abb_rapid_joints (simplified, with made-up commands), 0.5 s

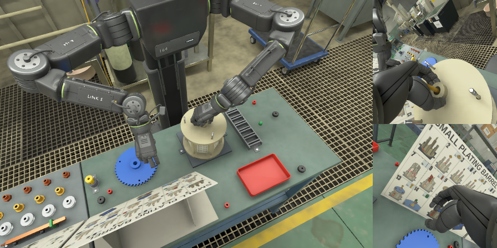R joints 112 65 -128 127 47 -63 88, 480 -268 153, 0 0 -100, 98 -22 0, 24, tips 12 21 104, 20 57 105, 6 58 105, -8 34 56, -18 33 50. L joints 92 22 -102 95 121 -52 -54, 430 -52 157, -1 0 -100, 40 92 0, 29, tips 12 -16 104, 20 -57 105, 5 -57 105, -8 -36 47, -18 -35 42. Torso joints 772. Base. Camera 837 -281 824, -53 21 -82, 44 90 -6
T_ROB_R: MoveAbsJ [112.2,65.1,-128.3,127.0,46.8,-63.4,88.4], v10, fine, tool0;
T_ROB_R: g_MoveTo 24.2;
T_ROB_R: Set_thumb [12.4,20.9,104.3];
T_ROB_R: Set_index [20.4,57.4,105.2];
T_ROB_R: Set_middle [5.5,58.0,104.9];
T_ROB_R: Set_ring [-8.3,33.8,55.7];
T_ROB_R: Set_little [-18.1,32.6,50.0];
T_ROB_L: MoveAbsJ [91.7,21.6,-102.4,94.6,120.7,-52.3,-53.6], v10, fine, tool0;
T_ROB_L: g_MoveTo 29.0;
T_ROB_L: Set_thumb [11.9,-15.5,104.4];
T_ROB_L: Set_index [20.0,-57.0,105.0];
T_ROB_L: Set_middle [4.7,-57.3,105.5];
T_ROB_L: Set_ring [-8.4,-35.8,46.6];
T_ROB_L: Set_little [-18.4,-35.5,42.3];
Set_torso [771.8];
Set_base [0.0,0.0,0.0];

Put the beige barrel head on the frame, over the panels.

T_ROB_R: MoveAbsJ [112.1,65.0,-128.4,126.9,46.8,-63.3,88.4], v10, fine, tool0;
T_ROB_R: g_MoveTo 24.0;
T_ROB_R: Set_thumb [12.5,21.1,104.0];
T_ROB_R: Set_ring [-8.4,34.0,55.5];
T_ROB_R: Set_little [-17.9,32.6,50.1];
T_ROB_L: MoveAbsJ [91.4,21.5,-102.4,94.3,120.6,-52.3,-53.8], v10, fine, tool0;
T_ROB_L: g_MoveTo 44.5;
T_ROB_L: Set_thumb [12.5,-10.1,104.5];
T_ROB_L: Set_index [20.1,-65.7,105.1];
T_ROB_L: Set_middle [4.7,-66.3,105.6];
T_ROB_L: Set_ring [-8.4,-33.6,50.7];
T_ROB_L: Set_little [-18.0,-33.9,44.9];
Set_base [0.1,0.2,0.0];
